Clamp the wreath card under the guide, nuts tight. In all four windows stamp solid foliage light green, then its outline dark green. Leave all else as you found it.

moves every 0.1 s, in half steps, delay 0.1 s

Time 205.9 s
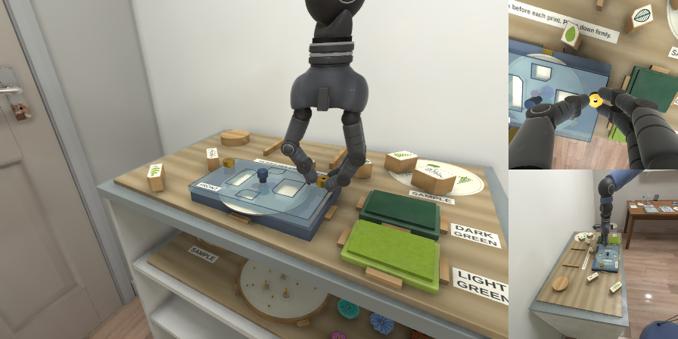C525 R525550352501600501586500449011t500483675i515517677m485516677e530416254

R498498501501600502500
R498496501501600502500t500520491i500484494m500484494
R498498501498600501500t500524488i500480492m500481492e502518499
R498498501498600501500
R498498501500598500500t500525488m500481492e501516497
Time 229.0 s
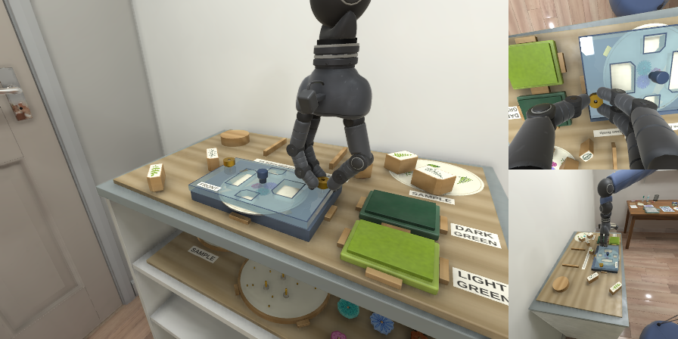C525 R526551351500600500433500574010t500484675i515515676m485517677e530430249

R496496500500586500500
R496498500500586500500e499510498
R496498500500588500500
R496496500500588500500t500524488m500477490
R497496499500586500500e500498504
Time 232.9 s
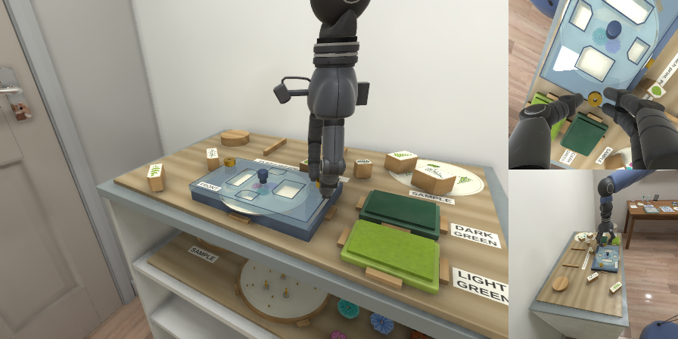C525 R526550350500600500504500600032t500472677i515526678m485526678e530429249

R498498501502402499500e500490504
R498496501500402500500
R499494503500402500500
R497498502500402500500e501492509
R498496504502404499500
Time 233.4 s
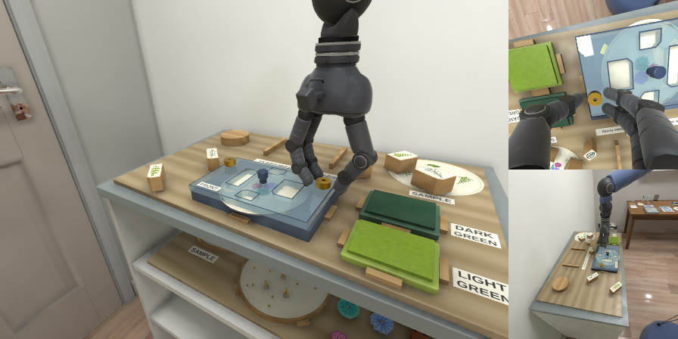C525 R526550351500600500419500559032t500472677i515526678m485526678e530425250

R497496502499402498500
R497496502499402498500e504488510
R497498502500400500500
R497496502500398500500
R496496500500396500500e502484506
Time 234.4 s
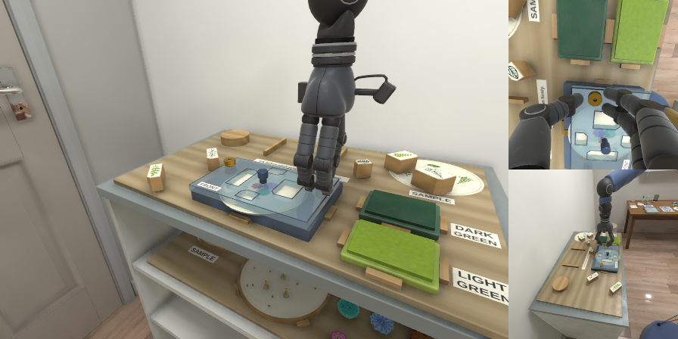C525 R525550352500600500455500411032t500472677i515526678m485526678e530419254

R493496497500398500500
R494496499500398500500e499484513
R496498498500398500500
R496496498500398500500
R495496496500396500500
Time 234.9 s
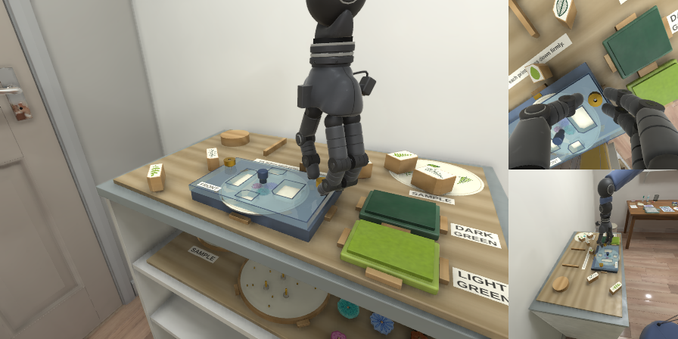C525 R525550352500600500544500410032t500472677i515526678m485526678e530414256

R496494498500396500500e499482506
R497496495500400500500
R498496497500406500500
R498498497500422500500e499488506
R497498499500456500500
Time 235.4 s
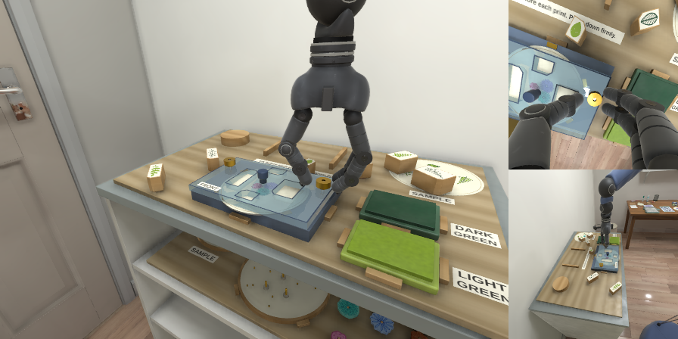C525 R525550351500600501598500479032t500472677i515526678m485526678e529410257

R498496501
hold
hold
R497498499
hold
R497498499
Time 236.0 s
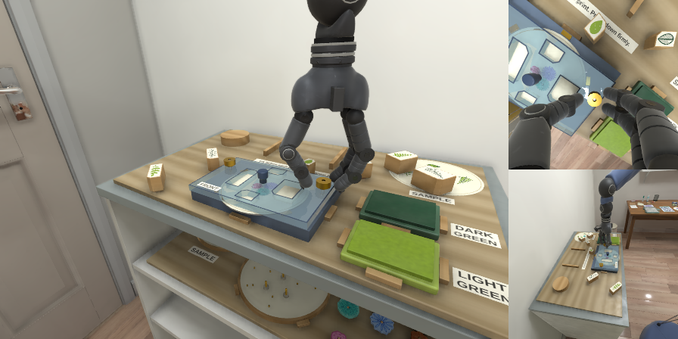C525 R525550351500600500600500499032t500472677i515526678m485526678e529409257

hold
Rt500507500i500494500m500494500
R496498498t500513500i500488500m500488500
R493500497t500509499i500492500m500492500
Rt500510497i500492498m500492498
Rt500519491i500484493m500486494
R497500499500502500500t500526486i500477490m500480491
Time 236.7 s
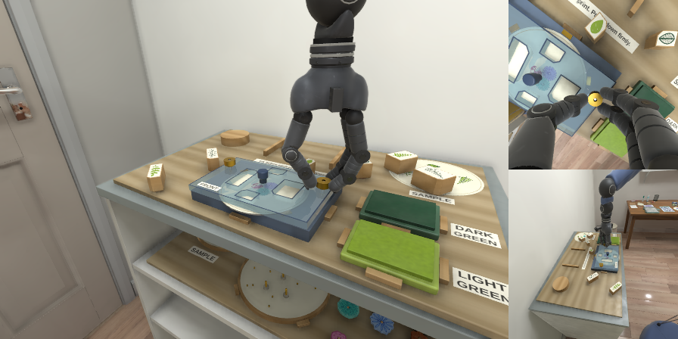C525 R524550351500600501600500498016t500481677i515520679m485518678e529409257

R497498499500508500500t500525487i500479491m500483492
R497498499500526500500t500527486i500476490m500482492
R498498501500546500500t500528486i500475490m500483493
R498498501500566500500
R498498501498582501500e502516499
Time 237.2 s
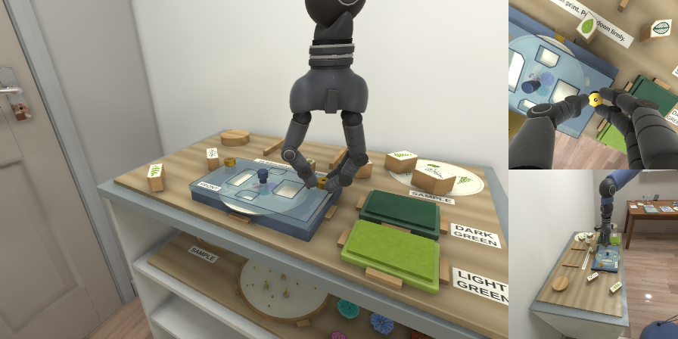C525 R524551351500600501598500481011t500483676i515519677m485514676e529410256

R498498501498594501500
R498498501500600500500i500477490
R498498501500600500500t500526487i500479491m500484493e501520494
R497498499500600500500t500524488i500482492m500484493
R498498501500602500500
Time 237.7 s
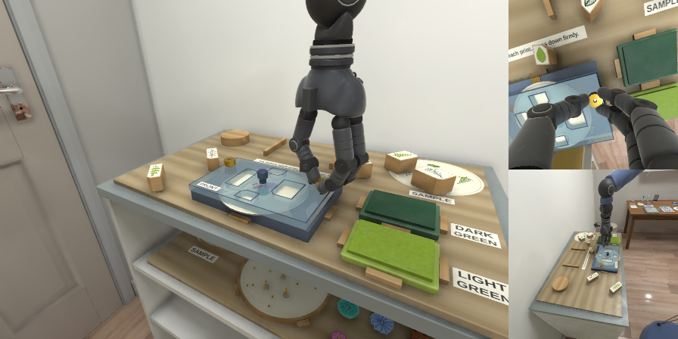C525 R525551352500600501554501416010t500483675i515516677m485515677e530414255

R498498501500602500500m500483493e502518499
R498498501500602500500t500525488
R498498501500600500500
R499498498500600500500
R496496500500464500500e500492504
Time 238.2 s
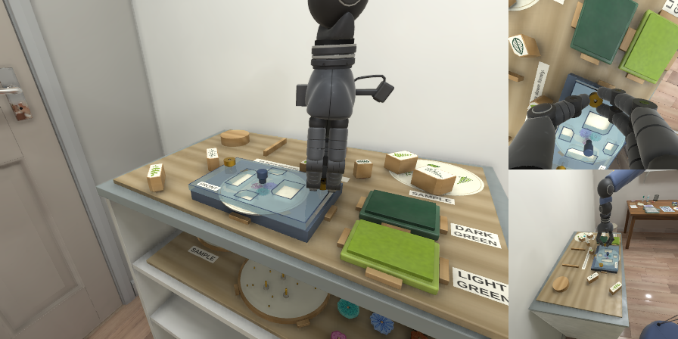C525 R525551352500600500459500409010t500483675i515516677m485516677e530420253

hold
hold
hold
hold
hold
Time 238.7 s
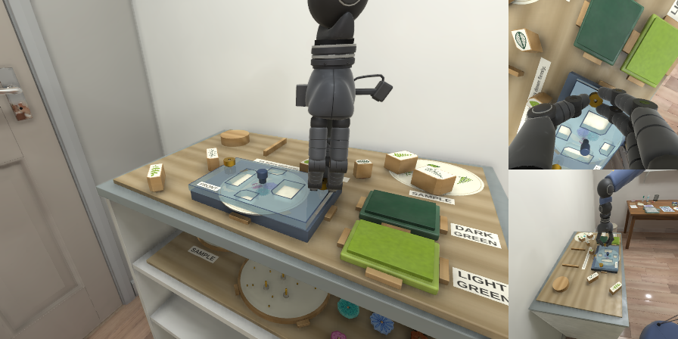C525 R525551352500600500482500402010t500483675i515517677m485516677e530417254

R497498499500508500500
R497498499500522500500
R497496499500542500500
R499498498500562500500
R499498498499576498500
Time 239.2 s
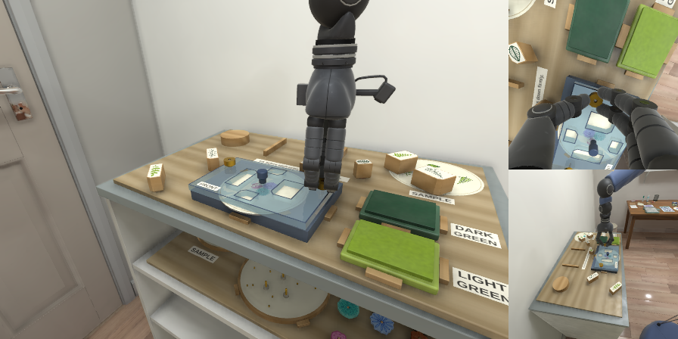C525 R525551352500600500462500408010t500483675i515516677m485516677e530418254

R499496498499582498500e501512497
R497498499500582500500
R498498501502582499500
R497496499500582500500
R497498499500582500500m500480492e501512497
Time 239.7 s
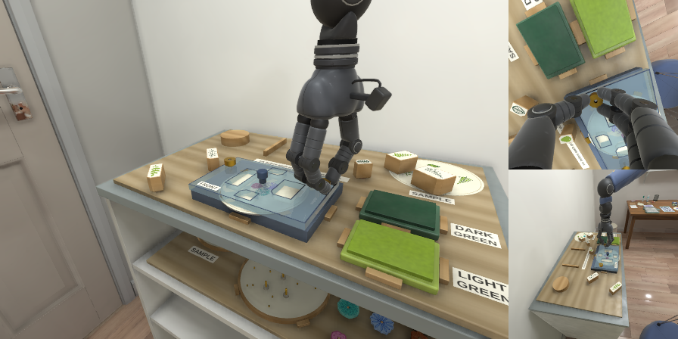C525 R526551351500600501410500456010t500483675i515516677m485517677e530422252

R496498500500582500500
R496496500499582498500
R496498500500582500500
R497496502500582500500e500510500
R496496500500582500500
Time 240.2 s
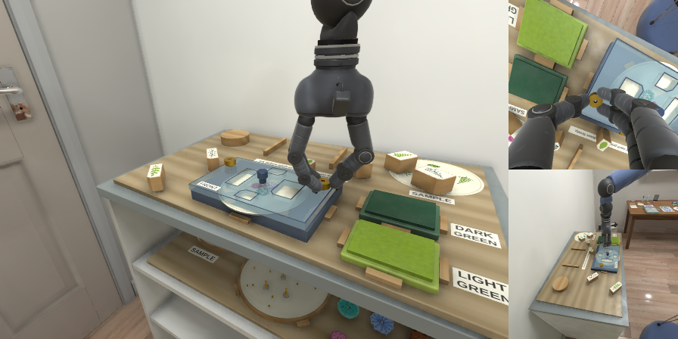C525 R526551351500600501404500527010t500483675i515515677m485517677e530425250

R497498502500582500500
R497496502500582500500
R497496502500582500500e500508500
R497496502500582500500
R497496502500582500500
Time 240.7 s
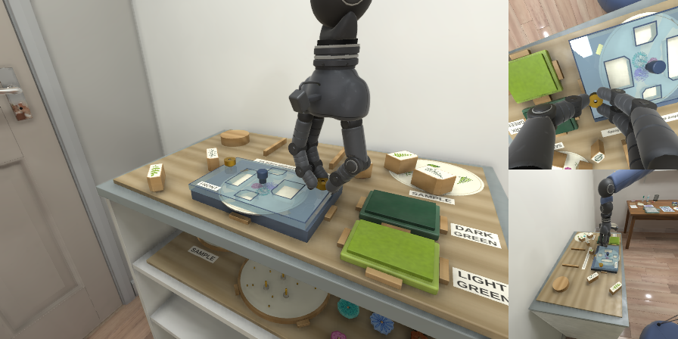C525 R526551350500600501446499584010t500483675i515515677m485517677e530427249

R497496502500582500500
R497496502500582500500e499510503
R497496502500584500500
R497498502500582500500
R497496502500582500500
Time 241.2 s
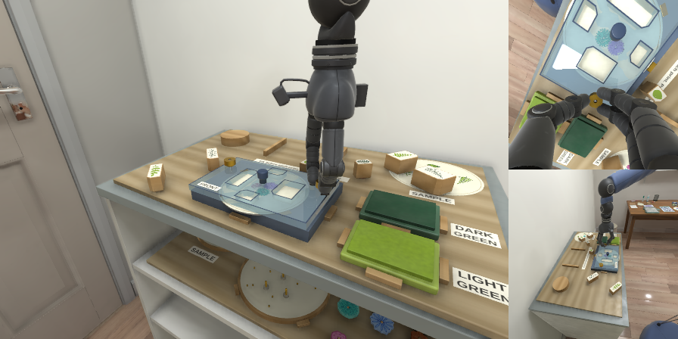C525 R525551350500600501516499599010t500483675i515515677m485517677e530429248

R497496502500582500500e500508500
R497496502500584500500
R497496502500584500500
R498496501500582500500
R498496501500582500500e499508498
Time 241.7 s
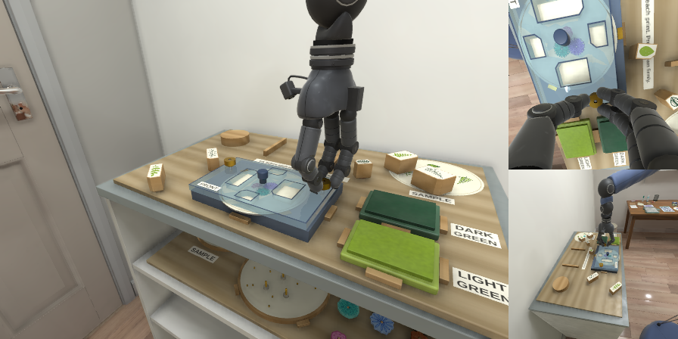C525 R524551351500600500578500563010t500483675i515515677m485518677e529432248

R498496501500566500500
R498496501500536500500
hold
hold
Rt500518492i500488495m500485495
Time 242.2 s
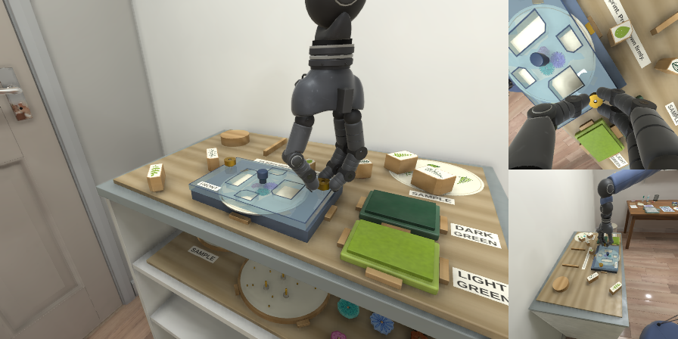C525 R524551351500600500595500531011t500483676i515515677m485518677e529433248

Rt500506498i500496499m500495499
Rt500499500i500501500m500501500
R499498498t500498500i500502500m500502500
Rt500498500i500503500m500503500
Rt500497500i500504500m500504500
Rt500492500i500509500m500507500
Rt500491500i500511500m500505500
Rt500491501i500508501
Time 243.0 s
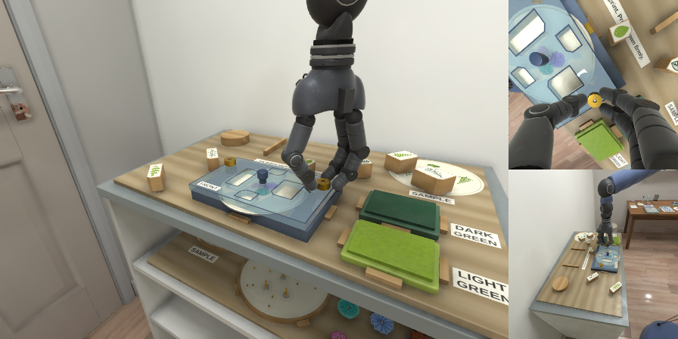C525 R525551351500600500595500530021t500478676i515520677m485523677e529433248

Rt500493501i500503501m500502501
Ri500500501
R498496497t500501500m500499500
R500494496500496500500t500508498i500497499m500496499
R500494496500488500500t500512497i500494498m500492498
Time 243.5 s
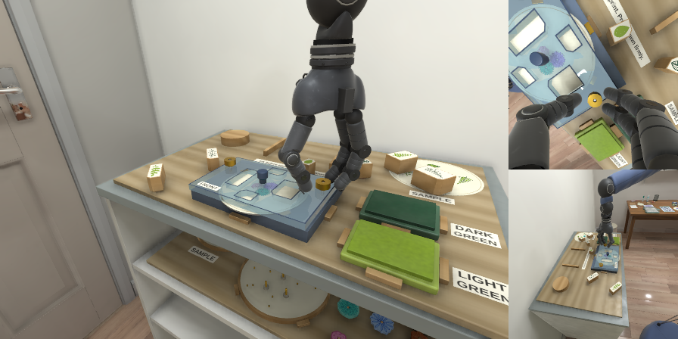C525 R525550350500600500595500531034t500470677i515527678m485526678e529433247

R499496498500478500500t500501500i500501500m500501500
R497496499500454500500i500502501
R499496498500430500500m500505501e501490502
R499496498502412499500
R500496500502404499500
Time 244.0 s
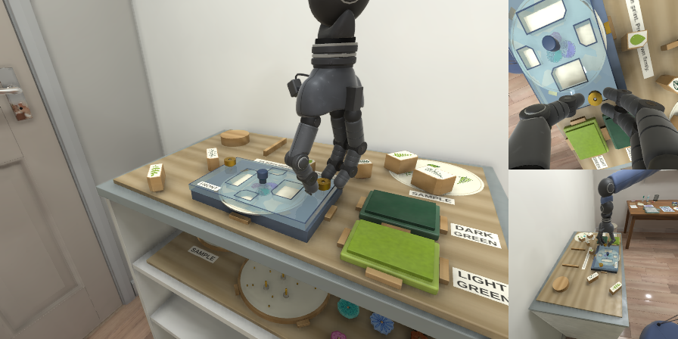C525 R525550350500600500580500560030t500473676i515526678m485525678e529432247

R500496500500402500500
R502496499499400498500e501490509
R500496500499400498500
R499496503500400500500
R499498503500400500500e500492504
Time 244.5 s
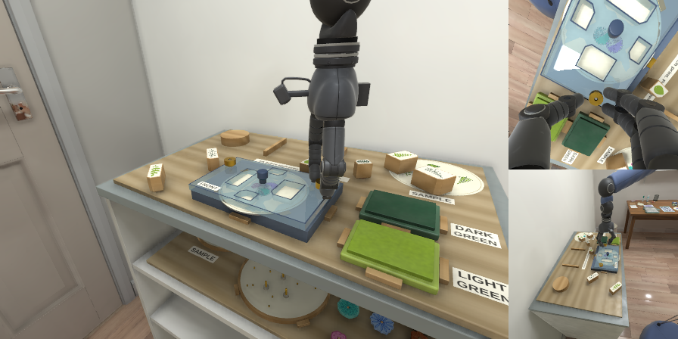C525 R526550350500600500505500600031t500473676i515526678m485526678e530429248

R500498500500400500500
R498496501500400500500e500488504
R498496504500398500500
R498496504502398499500e500486504
R497496502502400499500
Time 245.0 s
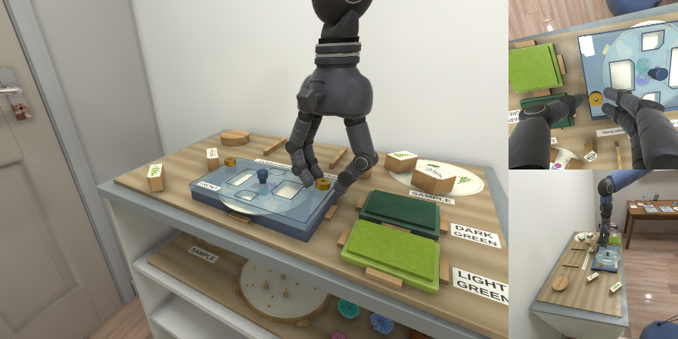C525 R526550350500600500424500565031t500473676i515526678m485526678e530426249

R497496502500400500500
R497496502500400500500e501490509
R497496502500400500500
R496496500500404500500
R496496500500412500500e501486509
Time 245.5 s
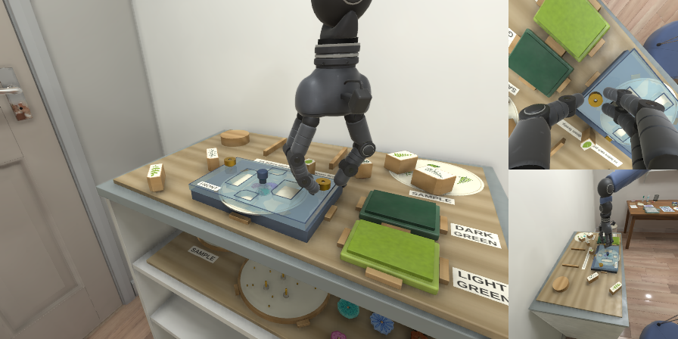C525 R526550351500600500404500471031t500473676i515526678m485526678e530423251

R496498500502436499500
R497496502502470499500
hold
hold
R497498499
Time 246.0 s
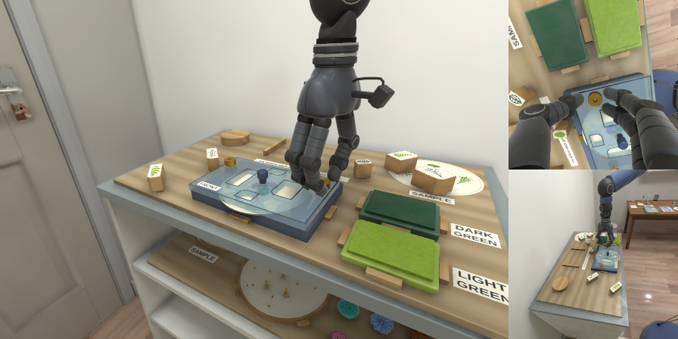C525 R526550351500600501421500438031t500473676i515526678m485526678e530421252

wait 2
Ri500499500
Rt500508500i500491500m500491500
R496498498t500511500i500488500m500489500
R494498499t500511500i500489500m500488500
Rt500503499i500496499m500497499
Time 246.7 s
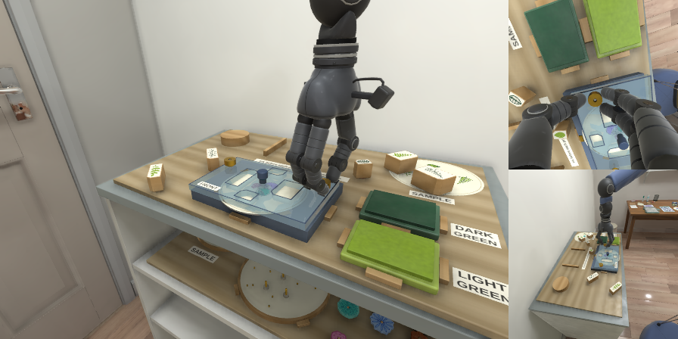C525 R526550351500600501421500439019t500479676i515520678m485520678e530421252

Rt500514493i500489495m500491496
R497498499500502500500t500525487i500481491m500484492
R497498499500516500500t500527487i500480491m500483492
R497496499500532500500t500527486i500479490m500482492
R496496498500550500500t500528486i500478490m500481492
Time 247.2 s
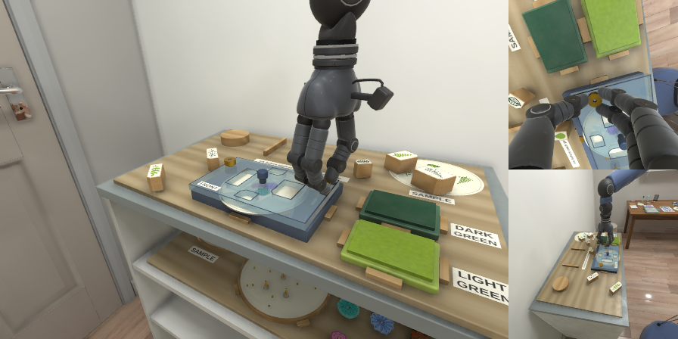C525 R526551351500600501418500443011t500482675i515516677m485515676e530421252

R496496498500564500500
R496494498500570500500i500479491e502508499
R497496499500572500500m500480491
R497496499499572498500m500479491
R497494499500572500500
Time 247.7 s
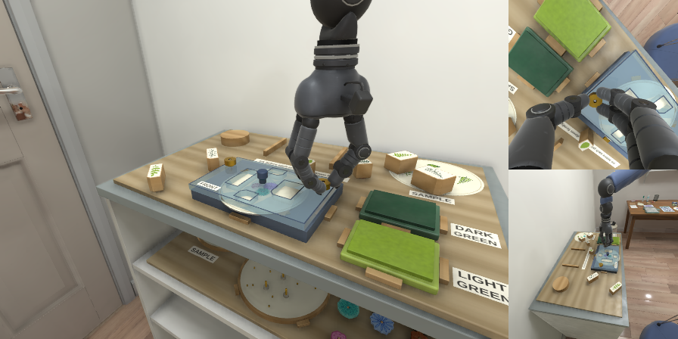C525 R526551351500600501400500493010t500482675i515514677m485516677e530423251

R497496499500566500500
R497496499500558500500e500506500
R498494501500542500500
hold
hold
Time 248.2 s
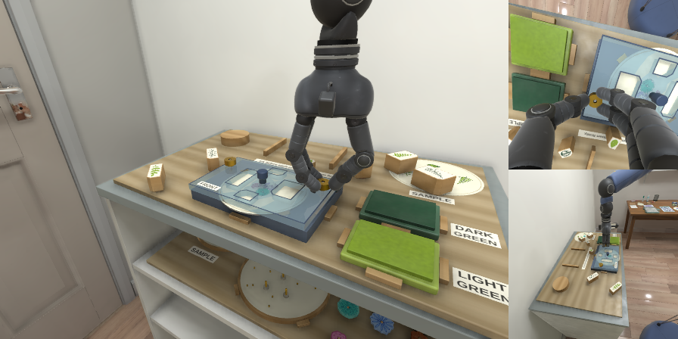C525 R526551350500600501410499543010t500482675i515514677m485517677e530425250

Rt500526487i500482492m500479491
Rt500513495i500491497m500490497
Rt500499500i500500501m500499500
R498492501t500498500i500501500m500501500
R498494501499502498500t500497500i500503500m500502500
R498494501t500497499i500504499m500503499
R498492501t500494500i500509500m500506500
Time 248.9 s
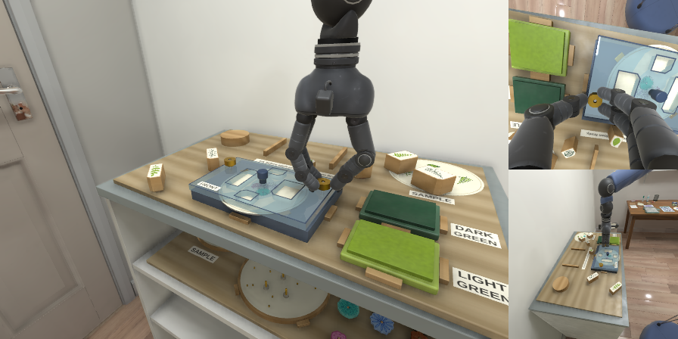C525 R526550350500600501411500545016t500479676i515516678m485520678e530425249

R497482499t500493501i500510500m500507500
R496472500t500496501i500509500
R485462507t500498501i500504501
R470458517m500501500
R446470534i500499500
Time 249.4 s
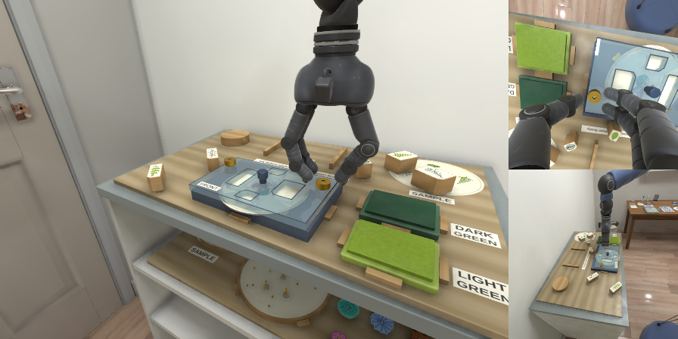C525 R525546351500600501411500546032t500473676i515527678m485527678e530424249

R426486547i500499500e502500556
R412496556e500502571
R410496560500498500500
R407496559
R409496558
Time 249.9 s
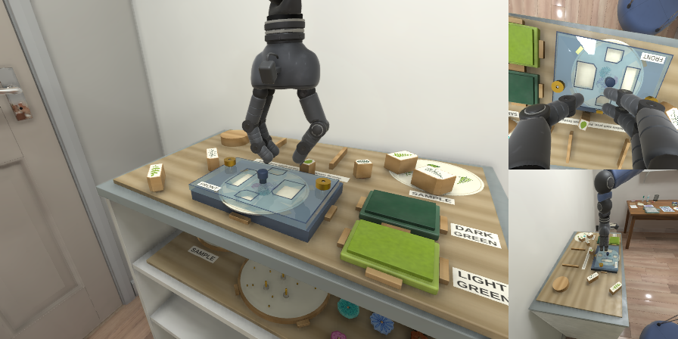C525 R507542363501600500411500545032t500472677i515527678m485527678e530423264

R412494556
R418498550
R432504541
R449510532500498500500
R473514517e493464540
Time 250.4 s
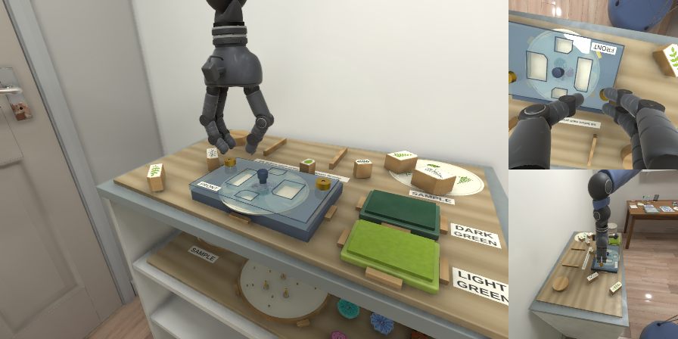C525 R485543378501600500411500545032t500472677i515527678m485527678e527426286

R487514506
R496504500
R496504498
hold
hold
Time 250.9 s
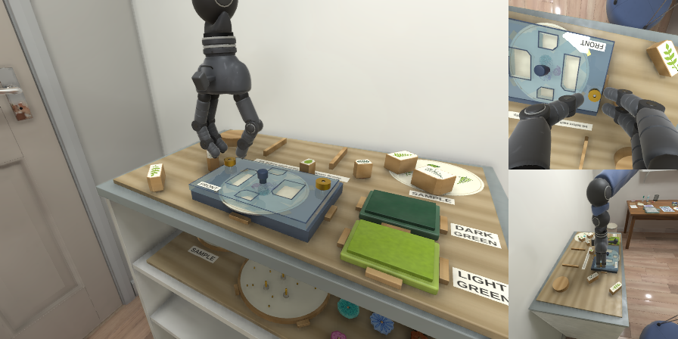C525 R483545380501600500410501544032t500472677i515527678m485527678e526421290

hold
hold
hold
R496508498
R496518498e498508501
R497522499
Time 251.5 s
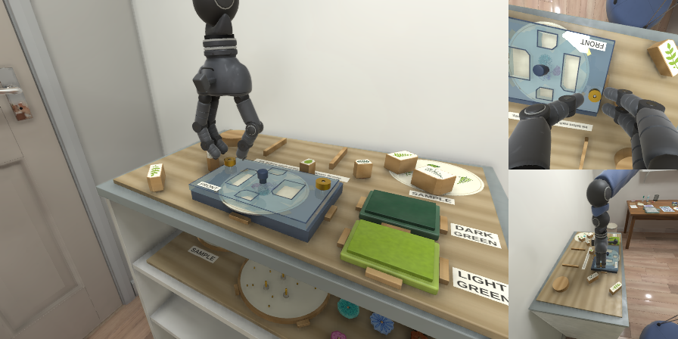C525 R483547380500600500410500544032t500472677i515527678m485527678e526422289

R498516501500500500500
R496514498
hold
hold
Rt500504500i500496500m500497500
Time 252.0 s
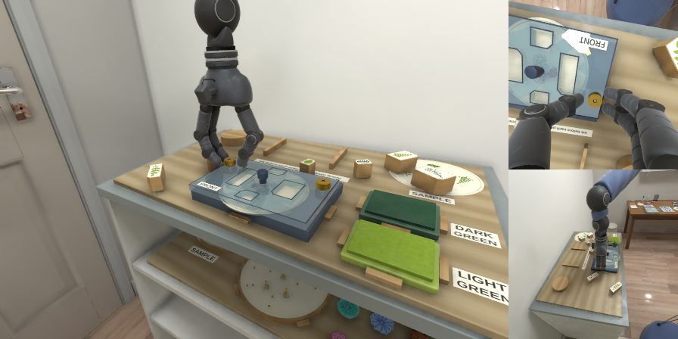C525 R483551380500600500410500544032t500472677i515527678m485527678e526424290

Rt500512500i500488500m500489500
Rt500512500i500488500
Rt500505500i500494500m500489500
Rm500501500
Rt500512495i500491496m500493497
Rt500523489i500483493m500485493
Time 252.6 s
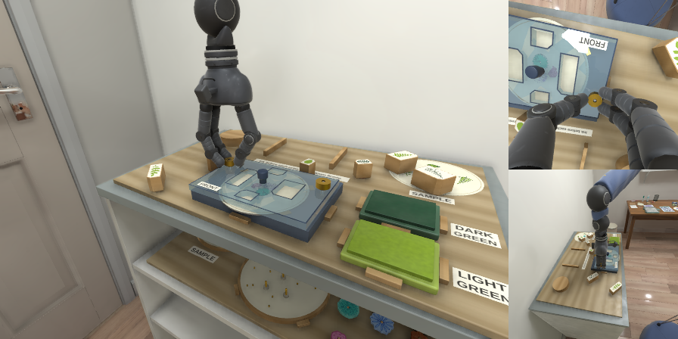C525 R483550380500600500410500544016t500480677i515518679m485519679e526424290

Rt500529485i500479490m500479491
Ri500479491m500479491
Rt500529485i500478490m500477490
hold
Rt500530484
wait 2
R496496500500502500500
R496496500500510500500
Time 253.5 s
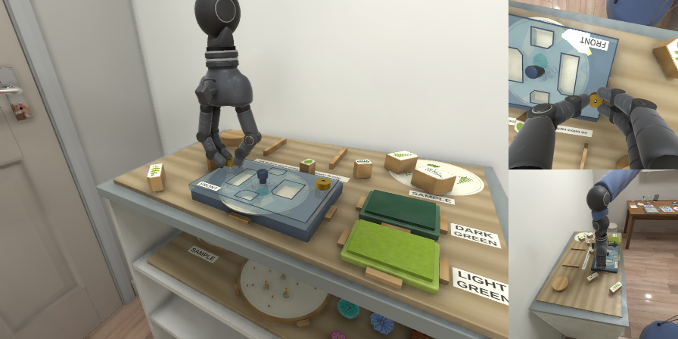C525 R483551380500600500410500544012t500483676i515516677m485518677e526424290

R496494500500520500500
R496494500500526500500
R496496500500526500500
R496496500499518498500
R496496500499512498500i500481491m500476489
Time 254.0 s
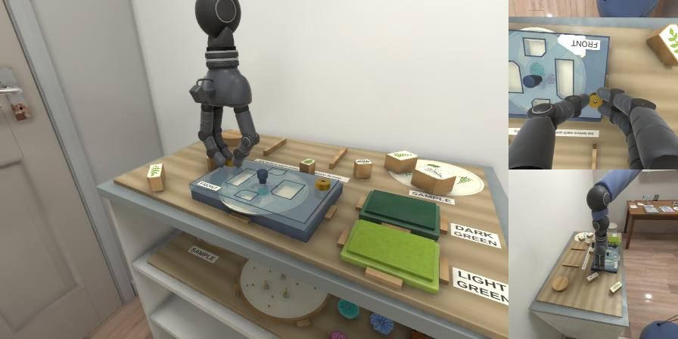C525 R483551379500600500419500559011t500483676i515514677m485519678e526425290

R496496500500510500500
R497496499500510500500
R498496501500510500500
R497494502500510500500t500529485i500483493m500474489
R497494502500516500500
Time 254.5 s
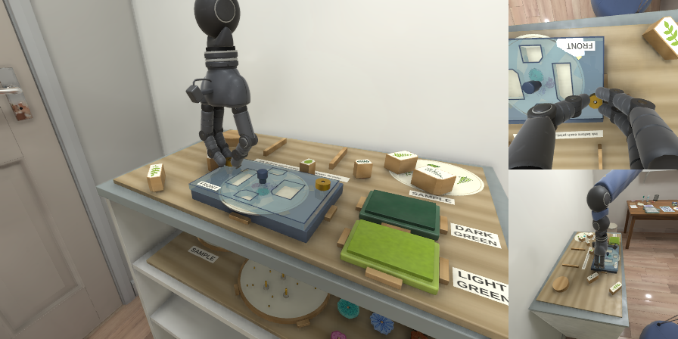C525 R483551379500600500423500564010t500483676i515513676m485519678e526426289

R498496501500522500500e500500500
R498496501499524498500
R498494501499524498500i500486493
R499496503500516500500
Rt500528486i500488495
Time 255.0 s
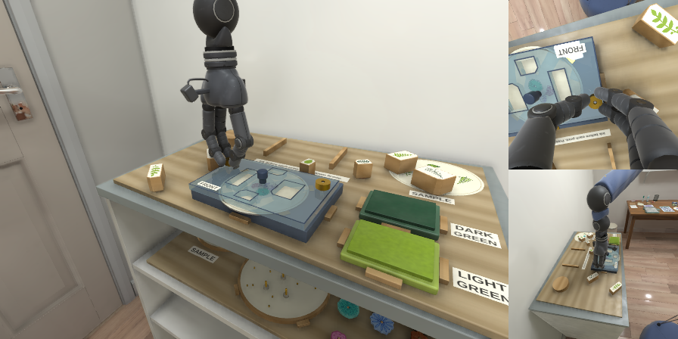C525 R482551379500600500436500577009t500483676i515510676m485520678e526426290

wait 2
Rt500514494i500494497m500486495
R500496504t500499500i500500499m500499500
R503496505t500498500i500501500m500501500
R503496505t500498500i500502500m500502500
R502496503i500502500
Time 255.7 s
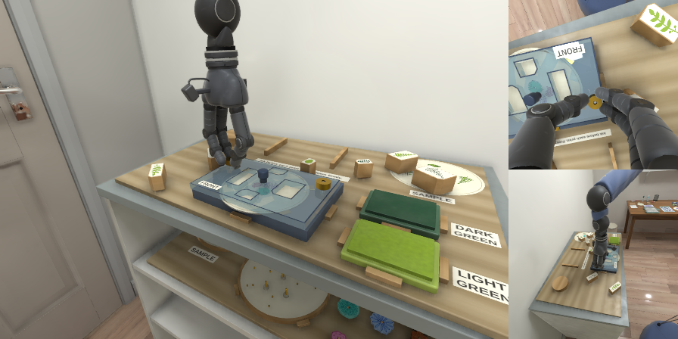C525 R483551380500600500437500577014t500481676i515512677m485523678e526426289

hold
Rt500499500
hold
Ri500501499
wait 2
Rm500498500
Rt500496500i500505500m500501500
Rt500495500i500509500m500502500
